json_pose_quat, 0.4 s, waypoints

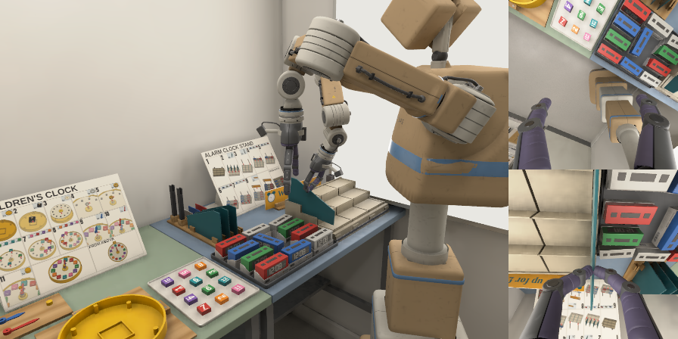R 365 -219 172, 38 -19 -91, 52 85 3, 0, tips 0 -7 145, 0 7 146. L 368 181 338, 0 0 -100, 0 -100 0, 126, tips 0 75 146, 0 -74 147. Base. Camera 230 1075 636, 24 -93 -29, -97 -24 -3
{"right": {"position": [0.365, -0.219, 0.172], "rotation": [0.213, 0.267, 0.939, -0.043], "gripper": 0.000, "thumb": [0.000, -0.007, 0.145], "index": [0.000, 0.007, 0.146]}, "left": {"position": [0.368, 0.181, 0.338], "rotation": [0.000, -1.000, 0.000, 0.001], "gripper": 0.126, "thumb": [0.000, 0.075, 0.146], "index": [0.000, -0.074, 0.147]}, "base": [0.000, 0.000, 0.000]}

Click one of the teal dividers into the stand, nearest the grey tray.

{"right": {"position": [0.367, -0.220, 0.133], "rotation": [0.215, 0.266, 0.939, -0.047], "thumb": [0.000, 0.020, 0.127], "index": [0.000, -0.033, 0.115]}}
